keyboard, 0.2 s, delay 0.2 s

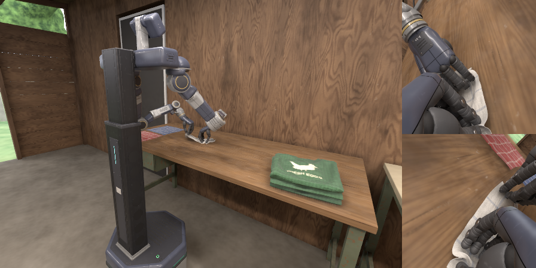R 36 429 1372, 0 100 1, -96 0 27, 18, tips 15 31 123, 21 64 124, 4 65 124, -13 61 122, -28 63 109. L -90 382 1422, 3 100 -1, -93 3 35, 0, tips 14 -35 126, 21 -47 125, 4 -48 126, -13 -47 122, -28 -49 110. Base. Camera 1243, 1 26 97, 100 -2 0

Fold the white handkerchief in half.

R> a1 x8 thumb 0 2 0 index 0 -1 0 middle 0 -1 0 ring 0 -1 0 little 0 -1 0
